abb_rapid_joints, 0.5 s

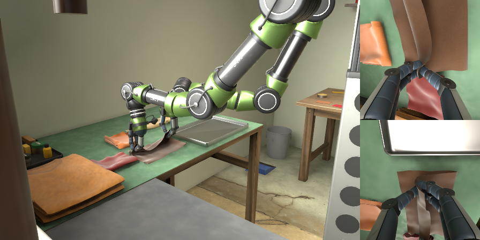R joints -17 16 86 -19 -63 -153, 626 -91 45, 5 -1 -100, -99 13 -5, 0, tips 0 -7 146, 12 4 147, -12 5 147. L joints -11 34 60 -6 -113 -20, 663 103 44, 29 -17 -94, -82 46 -34, 0, tips 0 5 147, 12 -5 147, -12 -8 148. Torso joints 602. Base. Camera -74 1053 534, 46 -83 -30, -87 -48 -1
T_ROB_R: MoveAbsJ [-17.0,16.1,85.6,-18.9,-62.8,-152.5], vmax, fine, tool0;
T_ROB_R: g_MoveTo 0.0;
T_ROB_R: Set_thumb [0.0,-6.8,145.6];
T_ROB_R: Set_index [11.5,3.7,147.1];
T_ROB_R: Set_middle [-11.5,5.0,147.2];
T_ROB_L: MoveAbsJ [-11.1,33.7,60.4,-6.5,-113.3,-19.9], vmax, fine, tool0;
T_ROB_L: g_MoveTo 0.0;
T_ROB_L: Set_thumb [0.0,4.9,146.8];
T_ROB_L: Set_index [11.5,-4.6,147.2];
T_ROB_L: Set_middle [-11.5,-7.9,147.8];
Set_torso [602.3];
Set_base [0.0,0.0,0.0];

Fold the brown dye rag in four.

T_ROB_R: MoveAbsJ [-16.7,17.1,83.5,-18.4,-62.3,-152.7], vmax, fine, tool0;
T_ROB_R: g_MoveTo 0.3;
T_ROB_R: Set_thumb [0.0,11.1,136.6];
T_ROB_R: Set_index [11.5,-10.7,140.3];
T_ROB_R: Set_middle [-11.5,-9.8,140.2];
T_ROB_L: MoveAbsJ [-11.5,36.0,55.8,-7.1,-112.6,-19.5], vmax, fine, tool0;
T_ROB_L: Set_thumb [0.0,-15.9,135.5];
T_ROB_L: Set_index [11.5,10.2,139.9];
T_ROB_L: Set_middle [-11.5,9.0,140.1];
Set_base [0.1,0.0,0.0];
